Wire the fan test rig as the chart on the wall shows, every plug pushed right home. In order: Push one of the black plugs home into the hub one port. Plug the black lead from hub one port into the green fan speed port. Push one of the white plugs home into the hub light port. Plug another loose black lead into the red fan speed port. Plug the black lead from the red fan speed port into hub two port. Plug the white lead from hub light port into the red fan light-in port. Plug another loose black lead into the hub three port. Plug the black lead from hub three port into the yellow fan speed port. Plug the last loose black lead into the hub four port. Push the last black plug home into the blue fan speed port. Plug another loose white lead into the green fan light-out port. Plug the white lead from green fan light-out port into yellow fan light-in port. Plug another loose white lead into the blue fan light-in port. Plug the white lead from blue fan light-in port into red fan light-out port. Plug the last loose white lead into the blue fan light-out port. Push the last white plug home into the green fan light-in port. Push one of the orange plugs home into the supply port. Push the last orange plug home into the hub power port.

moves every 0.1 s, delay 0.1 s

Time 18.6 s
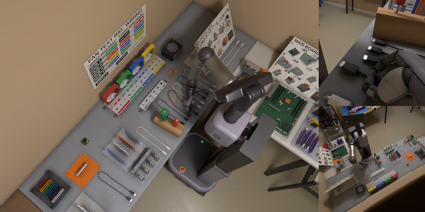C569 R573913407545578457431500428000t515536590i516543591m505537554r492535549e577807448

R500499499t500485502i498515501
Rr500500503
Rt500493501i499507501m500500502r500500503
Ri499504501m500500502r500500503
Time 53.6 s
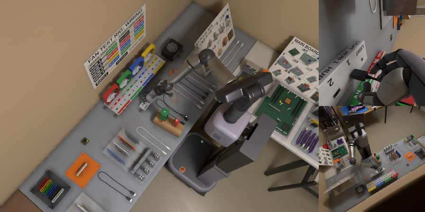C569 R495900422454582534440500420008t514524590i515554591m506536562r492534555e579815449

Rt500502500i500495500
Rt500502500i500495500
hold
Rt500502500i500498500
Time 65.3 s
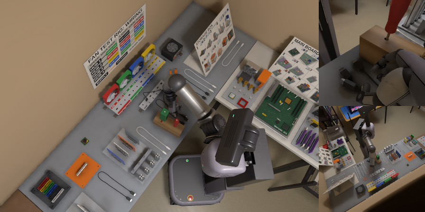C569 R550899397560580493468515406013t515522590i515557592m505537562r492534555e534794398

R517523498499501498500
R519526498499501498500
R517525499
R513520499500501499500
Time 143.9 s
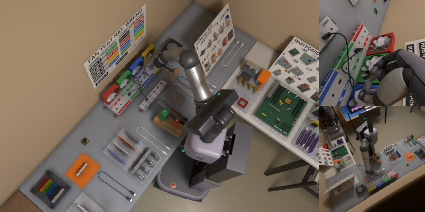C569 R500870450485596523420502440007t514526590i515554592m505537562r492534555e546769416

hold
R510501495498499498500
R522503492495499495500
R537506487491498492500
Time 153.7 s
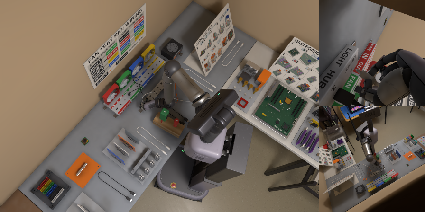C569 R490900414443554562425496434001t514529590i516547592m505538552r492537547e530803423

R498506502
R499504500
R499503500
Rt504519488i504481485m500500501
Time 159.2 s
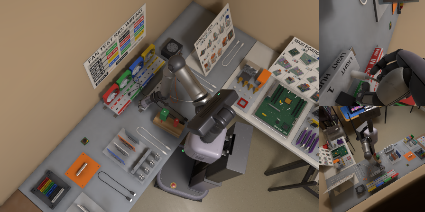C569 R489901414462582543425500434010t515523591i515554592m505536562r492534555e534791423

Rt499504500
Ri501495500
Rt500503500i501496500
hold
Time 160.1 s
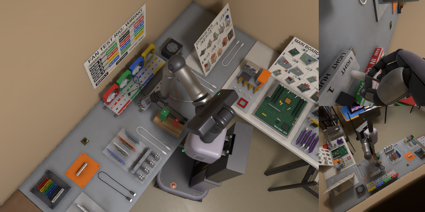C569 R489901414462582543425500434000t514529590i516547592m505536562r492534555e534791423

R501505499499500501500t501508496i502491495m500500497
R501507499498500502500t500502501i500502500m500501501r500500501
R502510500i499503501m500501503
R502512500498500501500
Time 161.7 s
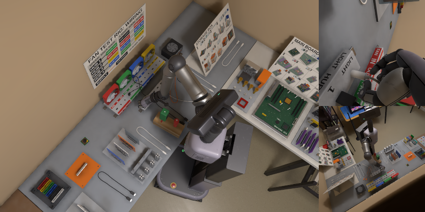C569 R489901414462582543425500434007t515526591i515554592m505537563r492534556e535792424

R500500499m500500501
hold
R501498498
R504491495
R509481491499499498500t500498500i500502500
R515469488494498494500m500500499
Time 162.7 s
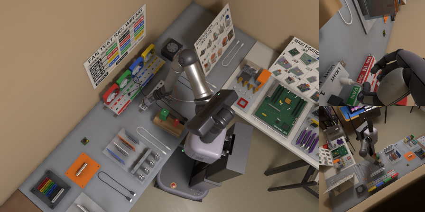C569 R497888410468590530426497432012t514523591i514557592m505537562r492534556e547779425

R542478495482496512500e582512523
R548482491482497520500e549503508
R555484488480496523500e514495498
R560486489480495519500e488492495
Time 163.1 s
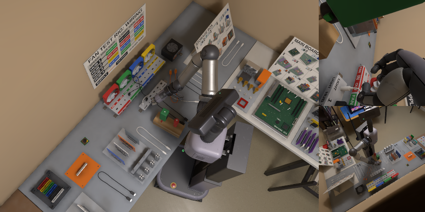C569 R511880407454588510431472433012t514522591i514557591m505536562r492534556e575781433

R556491492482492503500e463485487
R547496494486489487500e451481481
R535502495491486475500
R527506495494486469500
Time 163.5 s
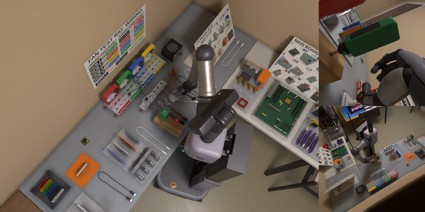C569 R529878403452587489438457434012t514522591i514557591m505536562r492534556e567777430

R523508496495487467500
R522508496495489466500
R522509496495491465500
R522511495495493465500
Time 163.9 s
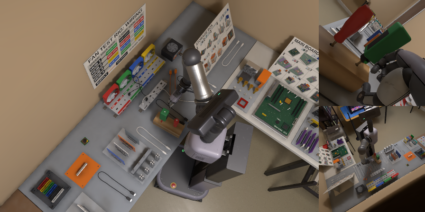C569 R538881401489597477436475428012t514522591i514557591m505536562r492534556e550772421

R523518494494494465500
R525526493493494466500
R525535492492495470500e465549500
R523540492491496476500
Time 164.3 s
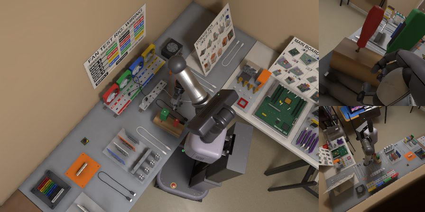C569 R547887399529591469435495424012t514522591i514557591m505536562r492534556e533779415

R519538492492498483500
R515532494494499488500
R509520495
hold
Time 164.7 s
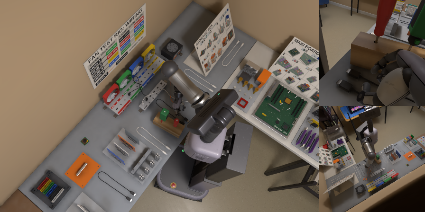C569 R554899396547579461437500423012t514522591i514557591m505536562r492534556e526796418

hold
R500500499500500500500
hold
hold
R503503498500500502500
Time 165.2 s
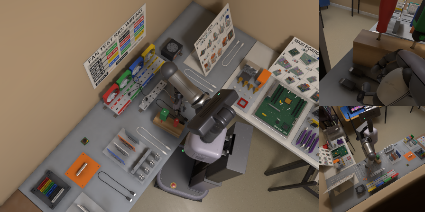C569 R555900396548579461437500423012t514522591i514557591m505536562r492534556e525799418

R507509495500501504500
R513517492500503507500
R517523490500504508500
R517525490500504508500
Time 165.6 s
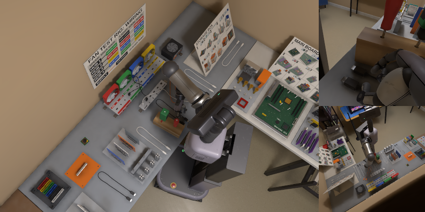C569 R557904394543581460435497424012t514522591i514557591m505536562r492534556e527801421

R514523490501503506500
R509518492
R504513494
R501508495
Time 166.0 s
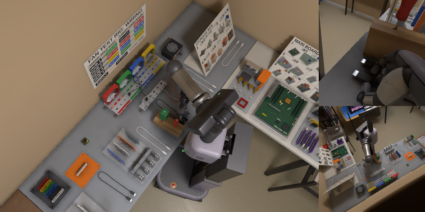C569 R561912391537584459433493426012t514522591i514557591m505536562r492534556e533809427

hold
Rt500501500
Rt500505500i500497501
hold
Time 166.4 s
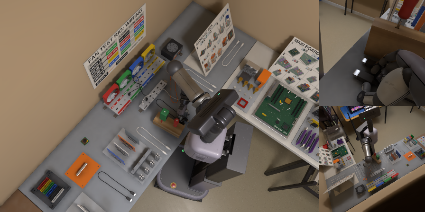C569 R561913391536584459433492426011t514523591i515556590m505536562r492534556e534810427

hold
R501503499501500499500i500496501
Rt500501500
Rt500497500i500496501
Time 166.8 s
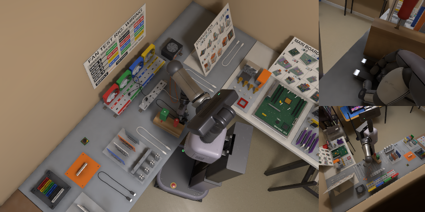C569 R561912391536584458433492426006t514527591i515554591m505536562r492534556e534810427

R502503500501500499500t501505497i501494498r500500499
Rt503519488i504483489m500500498r500500498
Rt505529478i506475479m500500497r500500497
Rt506531475i507474477
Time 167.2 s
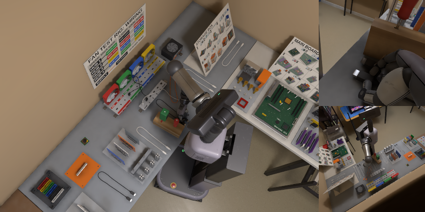C569 R561912391535584458433492426005t515526591i515551590m505536561r492534554e534810427

Rt505532473i507473477m500500497r500500498
Rt505532472r500500498
Rm500500497r500500498
Rt504531471i507472476r500500498
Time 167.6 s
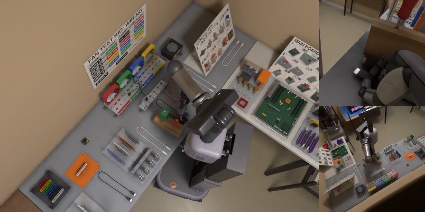C569 R561912391535584458433492426004t516528591i515552590m505536558r492534552e534810427

hold
Rm500500498r500500498e503503502
R500504498
hold
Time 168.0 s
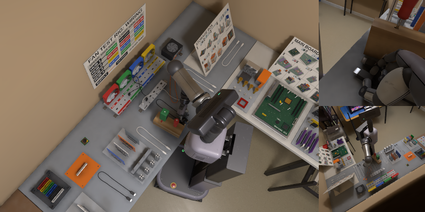C569 R561912391535584458433492426003t516529591i515552590m505536555r492534549e534810428

Rm500501498r500501498
hold
hold
R501505499
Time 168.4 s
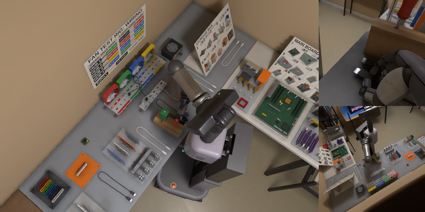C569 R561912391535584458433492427004t516529591i515553590m505537553r492535548e535810428

Rr500501499
R501504499
R501502499
R501500500
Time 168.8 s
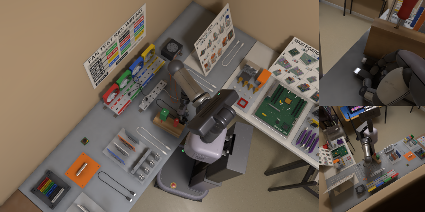C569 R561912391535584458433491427004t516529591i515553590m505537553r492536547e535810428

R503499503
R505499506
R505500507
R505501506t504525480i506475482
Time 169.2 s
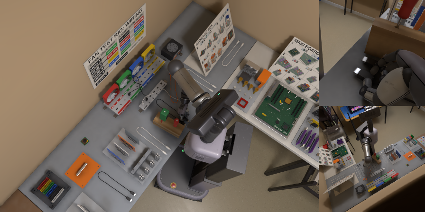C569 R562912392536584459433492426003t516529591i515553591m505537553r492536546e535810428

R503501504t501511494i502489495
Rt500499500i500501500
Rt500498500i500502500
Rt500497500i499504500
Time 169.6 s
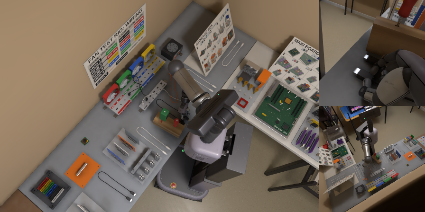C569 R563913394536584459433493426004t516528591i515553591m505537553r492536546e535810428

Rt500496500i499504500
Rt499492499i499506500m500499504r500499504
Rt499494500i500503501m500499506
Rt499497500i500499501m500499506r500499504
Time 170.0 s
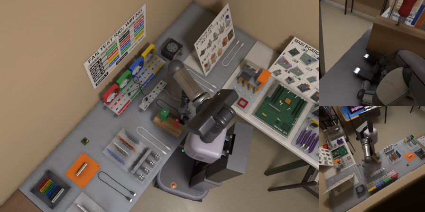C569 R563913394536584459433493426013t515522591i514559591m505537555r492535548e535811428

Rt499500500m500500505r500499505
Rm500500504
Rr500499504
Rr500500502
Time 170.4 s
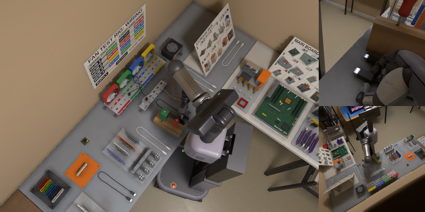C569 R563913394536584459433493426013t514521591i514557592m505536562r492534554e535811428

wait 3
R500499499
R500497499
R500496499
R500497498501500496500
R500500496502500493500
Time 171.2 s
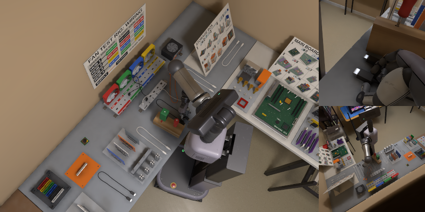C569 R563912394536584459433493426013t514521591i514557592m505536562r492534555e535810428

R500502496502500492500
R500503496501500494500
R500503498
R501503499
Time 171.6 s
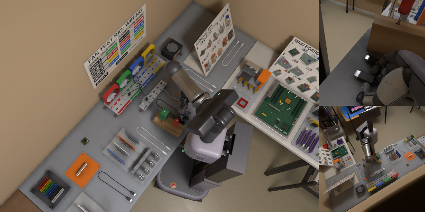C569 R563912393542581460433499426013t514521591i514557592m505536562r492534555e532810426

hold
hold
hold
hold
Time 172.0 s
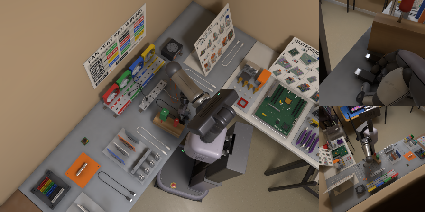C569 R564913393543581460433500426013t514521591i514557592m505536562r492534555e532811426

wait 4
Rt500505500i500495500
hold
Ri500495500
Ri501495500
Ri501495500
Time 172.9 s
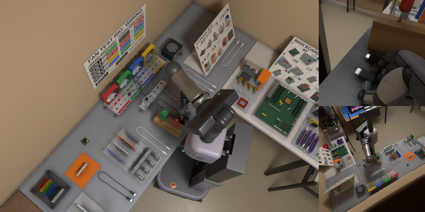C569 R564913393543581460433500426007t514525591i515553592m505536562r492534555e532811426

Rt500504497i501493496
Rt502519489i504481487m500500498r500500498
Rt504525483i506477481m500500497
Rt504525484i506477482r500500497
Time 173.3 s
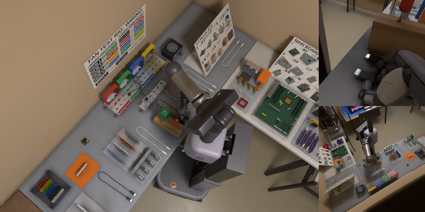C569 R564913393543581460433500426005t514526590i515550592m505536562r492534555e532811426

Rm500500497
Rr500500498
R500500500t502522486i505479485m500500497r500500498
Rt502518489i504482488r500500498
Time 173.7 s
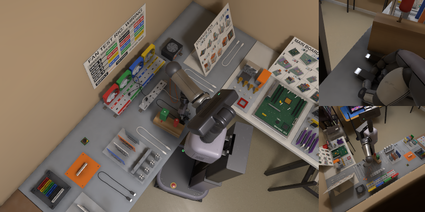C569 R564913393543581460433500426004t515527591i515550592m505536558r492534552e532811426

R500501499t502517490i504483489m500500497r500500498
Rt502518489i504481487r500500498
R500501499m500500498r500501498
Rt502522486i505479485m500501498r500501498
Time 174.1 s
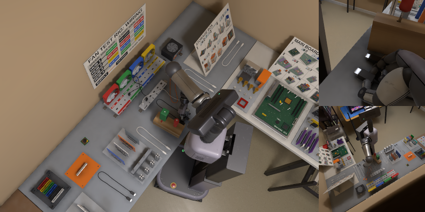C569 R564913393543581460433500426004t516526591i515550592m505536555r492534550e532811426

R501501499t502525483i505476481
Rt503527480i506474478r500501499
Rt504530476i507473474
Rt505531473i508471471
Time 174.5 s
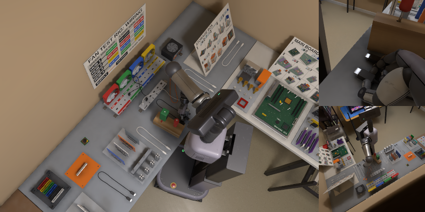C569 R564913393543581460433499426005t516527591i515550592m505537553r492535548e532812426

Rt504531473m500501500r500501499
hold
hold
hold
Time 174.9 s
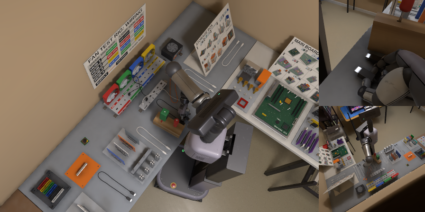C569 R564913393543581460433499426004t517528591i515552592m505538553r492536547e532812426

hold
R498490502502500501500
R497477506504500503500
R495459511505500506500t502528475i508470472
R495446515507499508500t501525480i507471476m500500498r500500499e506439490
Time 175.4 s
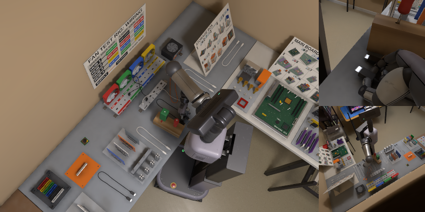C569 R563911394542582461433500426004t517529590i515553592m505538553r492537546e532808426

R494435519508499510500t501521484i506474480r500501498
R493428521509499511500t500518487i505476484r500501499
R492424522509500512500t501522483i506474480
R491424523509500513500t502525480i507473477m500500501r500500501
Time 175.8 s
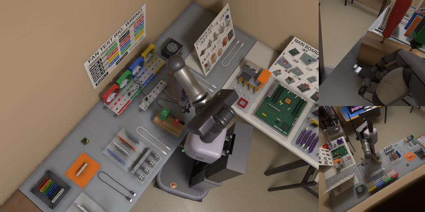C569 R561892400534589470433500425004t517528591i515552592m505538551r492537545e534786420

R490426528509500513500t502528476i507472473e516441456
R488431535509500513500t503530473i508470470e518451460
R484438544510500512500e519464470
R481446552510499512500t504531472i509468468e518475482
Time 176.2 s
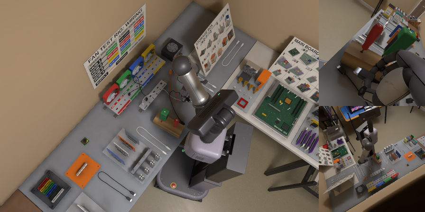C569 R558867410520596481433499425004t516528591i515551592m505538552r492537546e538766406

R478452558510499512500e518484494
R476456561509499512500
R476458562509500512500
R476459562509500513500
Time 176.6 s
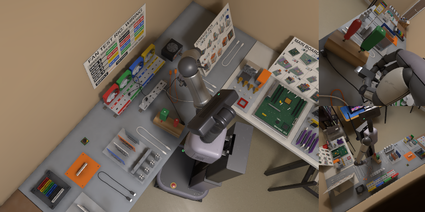C569 R551851430507599492434499425003t517530591i515553592m505538552r492537546e543759401

R475460562510500513500
R472462558510500513500
R462473543512500515500t503529473i509466466
R449488523513500517500e506499501
